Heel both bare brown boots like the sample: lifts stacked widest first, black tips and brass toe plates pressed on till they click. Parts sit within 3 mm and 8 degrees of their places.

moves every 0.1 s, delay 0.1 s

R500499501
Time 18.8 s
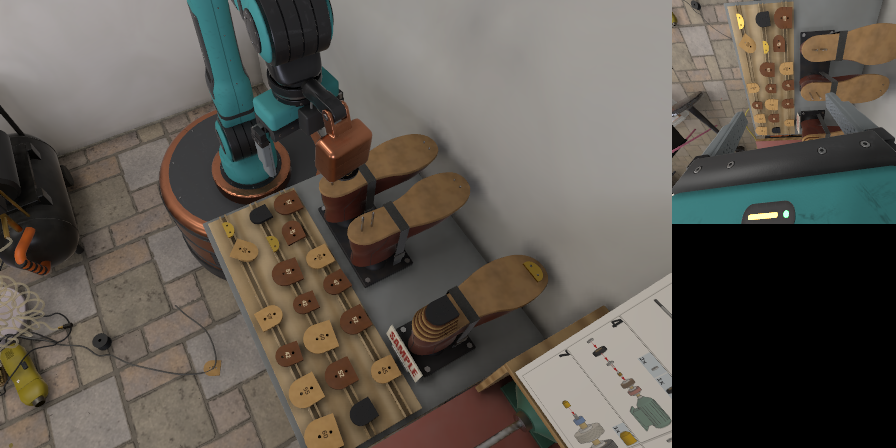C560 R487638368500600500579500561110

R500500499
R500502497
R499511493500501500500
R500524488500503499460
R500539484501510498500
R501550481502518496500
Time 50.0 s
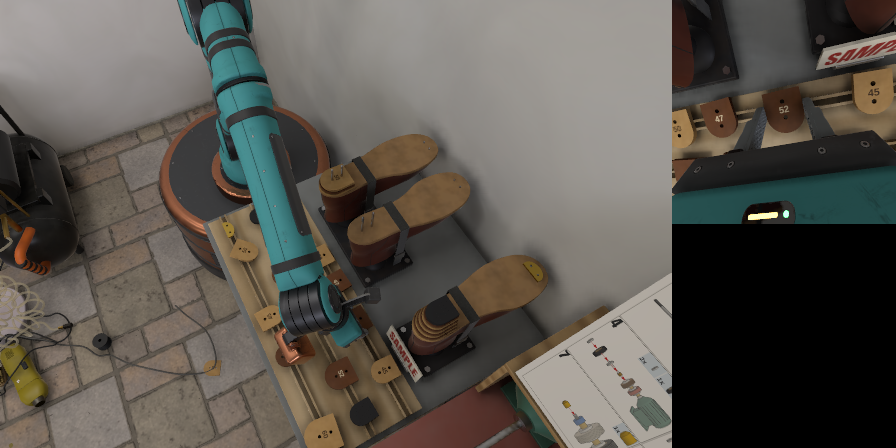C560 R511728331535591520549500413052

R490458516
R485448523
R482443529
R481442533
R482443536500501501500
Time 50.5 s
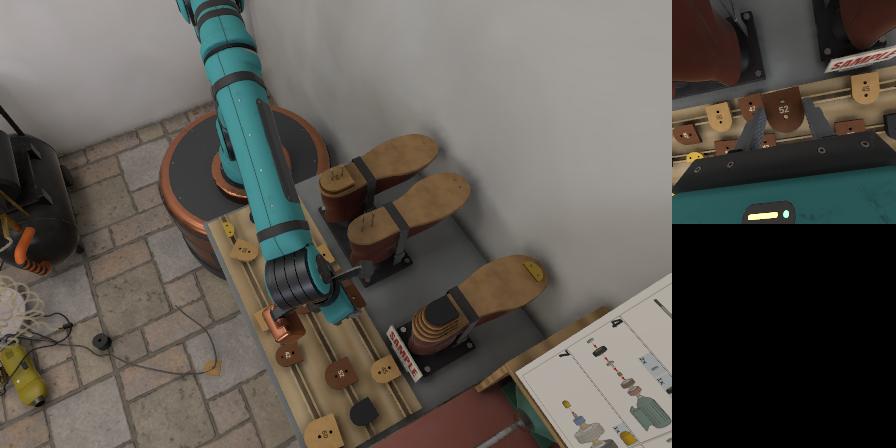C560 R506711338536591520549500413052

R484446540
R486448543500501500500
R491454546500501500500
R496460546
R500469544501501500500
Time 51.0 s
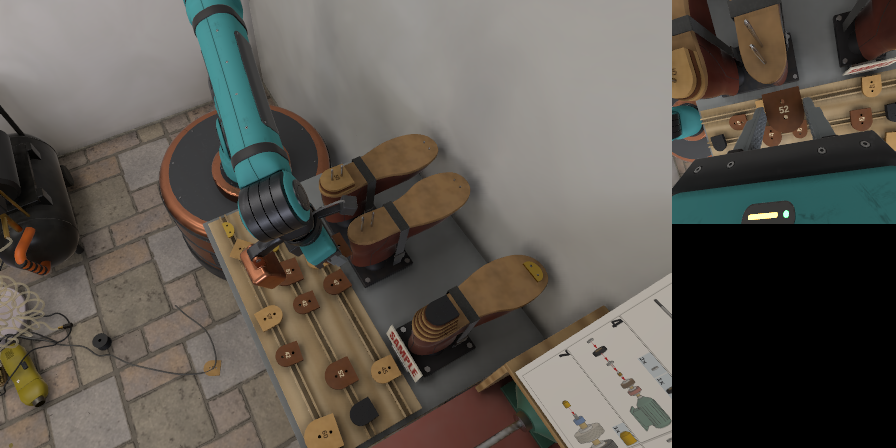C560 R499688355536592519547500412052

R502476543
R504480549
R505481557500500500500
R505485561
R504490557
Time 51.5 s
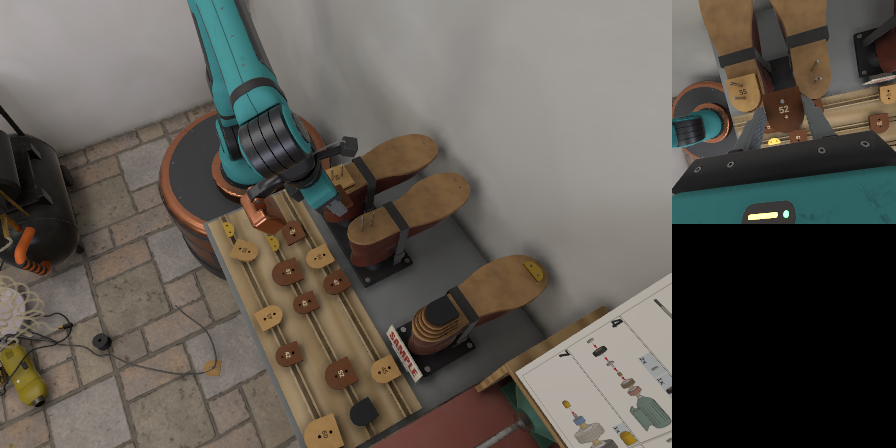C560 R500677375536592519546500411052

R503499543
R502505527
R501506513
hold
R499500501500501500500
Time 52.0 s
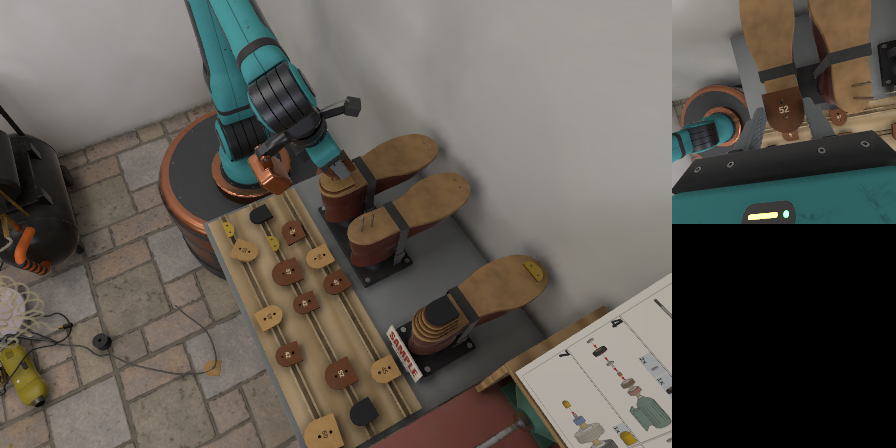C560 R501676392536592519546500411052

hold
hold
R499500501500500499490
R498501501
R498503500
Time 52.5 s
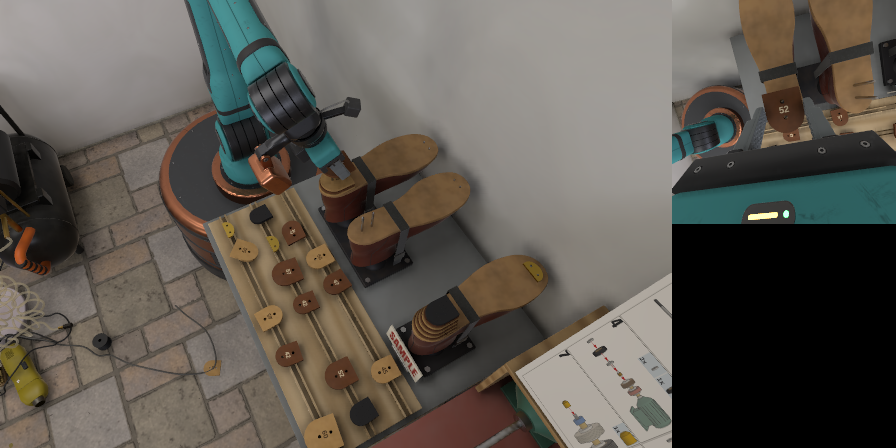C560 R501677393536591519545500411052

R498504500
R499505501
R500506501
R500510501
R500513501
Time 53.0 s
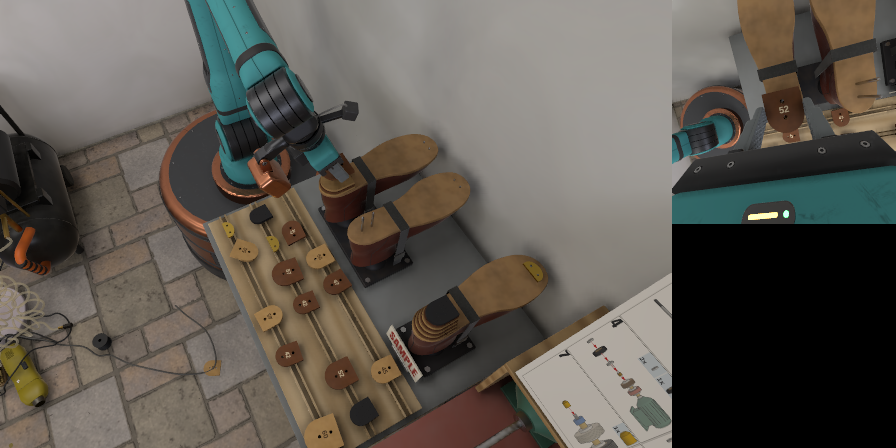C560 R501679392536591519546500411051

R499515501
R499515501
R499512501
R500507501500500500510
R500502501499500500509
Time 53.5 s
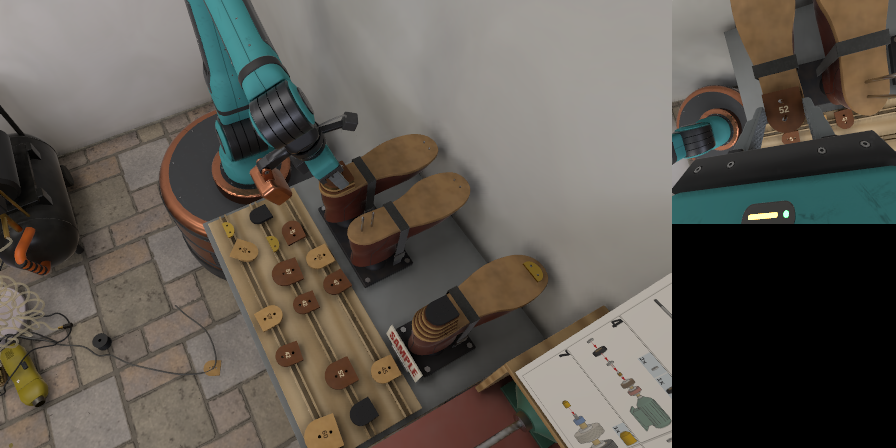C560 R501686392536591519546500411051

hold
hold
R499500501500500500500
hold
hold
